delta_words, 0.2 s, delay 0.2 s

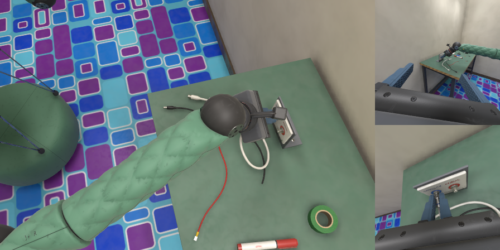R 202 668 317, 65 69 32, 22 23 -95, 11. L -244 479 756, 77 7 -63, -63 22 -75, 110. Base. Camera 731, 0 91 40, 100 0 0

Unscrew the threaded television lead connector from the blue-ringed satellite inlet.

R left 1 away 2 tipnear 28 tipright 6 close 3 L right 0 tipaway 0 B500500500
